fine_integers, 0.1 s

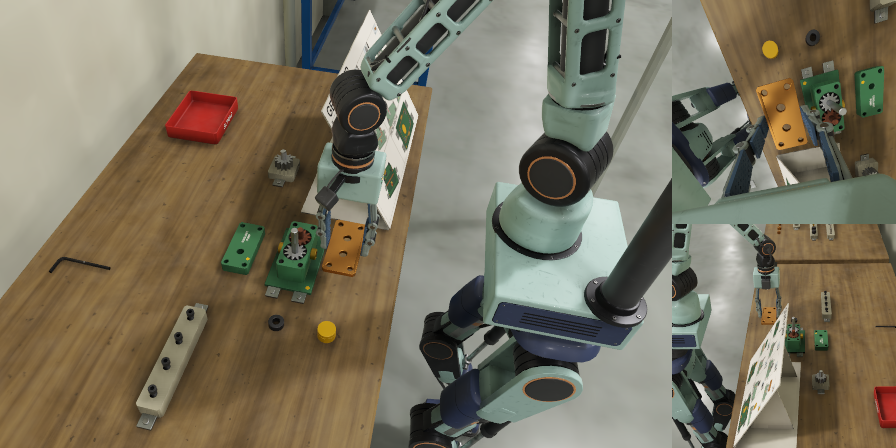R 345 79 125, 1 -1 -100, 100 -1 1, 57. Base. Camera 254 703 822, 12 -68 -72, -98 -21 3
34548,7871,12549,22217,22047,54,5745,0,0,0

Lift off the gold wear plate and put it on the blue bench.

33316,8376,7543,22278,22114,40,4781,-4,-20,0
